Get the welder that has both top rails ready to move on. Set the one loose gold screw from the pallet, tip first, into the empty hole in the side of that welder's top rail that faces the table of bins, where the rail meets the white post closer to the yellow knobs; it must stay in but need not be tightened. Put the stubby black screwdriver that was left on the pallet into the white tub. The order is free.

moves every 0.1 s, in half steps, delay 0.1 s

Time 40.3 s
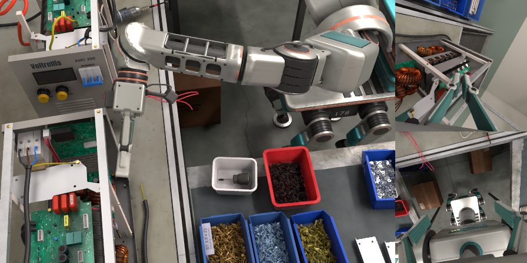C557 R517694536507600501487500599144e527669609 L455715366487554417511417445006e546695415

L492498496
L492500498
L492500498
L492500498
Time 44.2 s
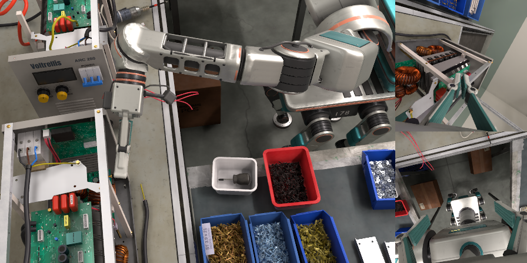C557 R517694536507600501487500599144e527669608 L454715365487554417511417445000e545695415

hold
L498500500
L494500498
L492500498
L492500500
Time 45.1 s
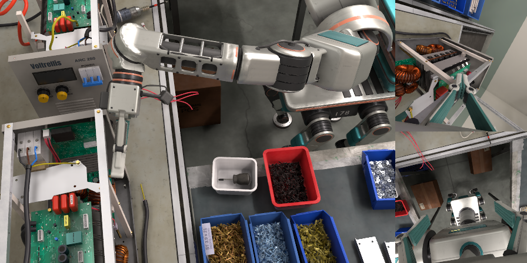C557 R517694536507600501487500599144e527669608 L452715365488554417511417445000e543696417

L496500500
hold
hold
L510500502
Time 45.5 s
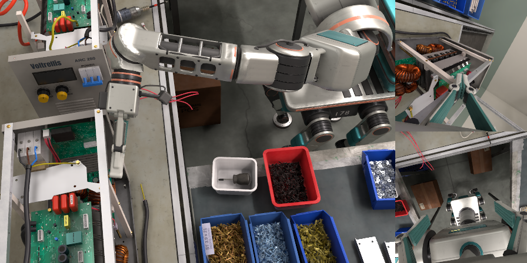C557 R517694536507600501487500599144e527669608 L452715365488554417510417445000e543696417

L522498505500500500509e521496481
L543496514e541488470
L559492522500500500540e555480466
L567486533500500500535e561472469
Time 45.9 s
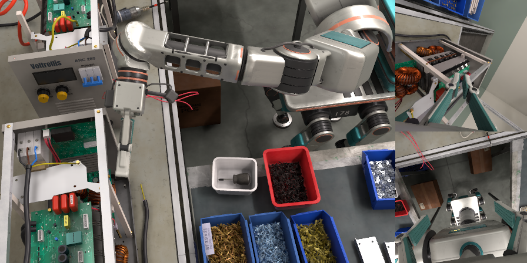C557 R517694536507600501487500599144e527669609 L458714367487553416511417445034e549694413

L568484539502500500526e557472476
L558482538
L545486530
L527492517
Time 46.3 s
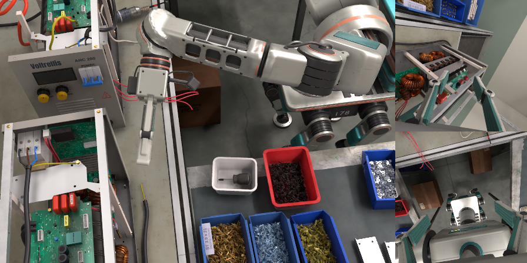C557 R517694536507600501487500599144e527669609 L467711373486553417511417445060e557691410

L512498507500498498500
hold
hold
hold
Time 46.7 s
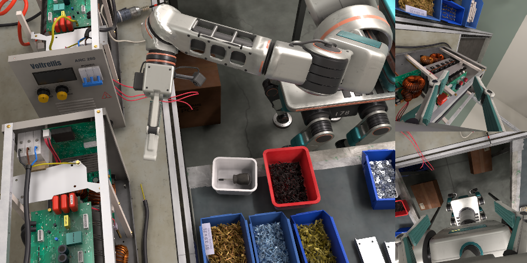C557 R517694536507600501487500599144e527669609 L470711374487553416510417445060e559689409

hold
hold
hold
hold
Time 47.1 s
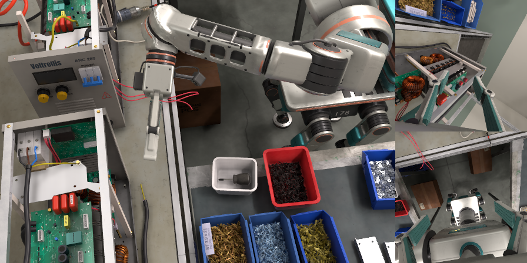C557 R517694536507600501487500599144e527669608 L470711374487554416511417445060e559689409

hold
hold
hold
hold
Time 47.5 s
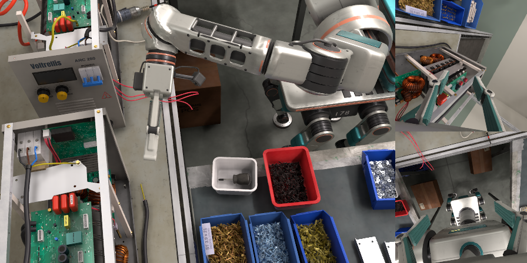C557 R517694536507600501487500599144e527669608 L470711374487554416511417445060e559689409

hold
hold
hold
hold
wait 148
done
